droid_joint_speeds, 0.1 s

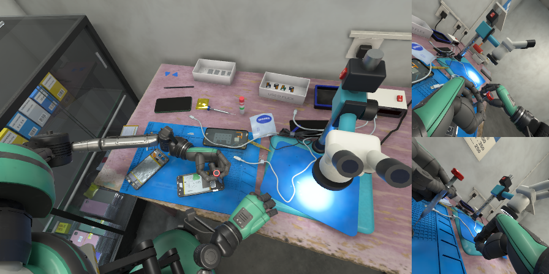R joints 24 21 -62 106 -42 -53 67, 495 46 50, 61 10 -79, 76 24 61, 0, tips 13 40 123, 21 48 125, 4 50 125, -12 51 122, -28 53 109. L joints -5 49 -15 103 139 -38 -17, 419 142 94, -10 -99 -13, -99 10 1, 0, tips 17 -38 105, 19 -55 107, 7 -45 63, -10 -43 56, -22 -41 51. Torso joints 245. Camera 362 -77 694, 13 52 -84, 88 -45 -15

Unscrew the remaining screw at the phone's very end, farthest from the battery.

[0.00, 0.00, 0.00, 0.00, 0.00, 0.00, 0.00, 1.00, 0.000, 0.000, 0.000, 0.000, 0.000, 0.000, 0.000, 0.000, 0.000, 0.000, 0.000, 0.000, 0.000, 0.000, 0.000, 0.60, 0.01, -0.33, -0.47, -0.10, -0.80, 0.10, 1.00, 0.000, 0.000, 0.000, 0.000, 0.000, 0.000, 0.000, 0.000, 0.000, 0.000, 0.000, 0.000, 0.000, 0.000, 0.000, 0.000]
